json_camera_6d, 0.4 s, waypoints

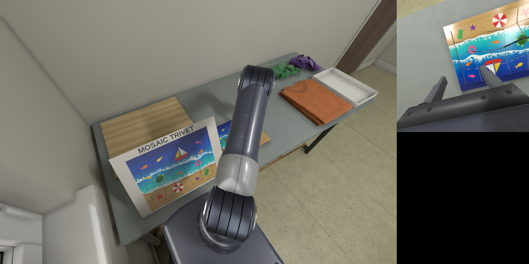R 287 -101 954, 16 78 61, -86 41 -30, 82. Base. Head -29 53. Camera 1590, 0 -60 -80
{"arm": {"position": [0.287, -0.101, 0.954], "rotation": [0.483, 0.475, -0.736, -0.862, 0.407, -0.303], "gripper": 0.082}, "base": [0.000, 0.000, 0.000], "head": [-0.503, 0.921]}

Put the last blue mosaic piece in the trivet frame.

{"arm": {"position": [0.385, -0.106, 0.880], "rotation": [0.501, 0.662, -0.557, -0.865, 0.403, -0.300], "gripper": 0.110}, "base": [0.000, 0.000, 0.000], "head": [-0.503, 0.920]}
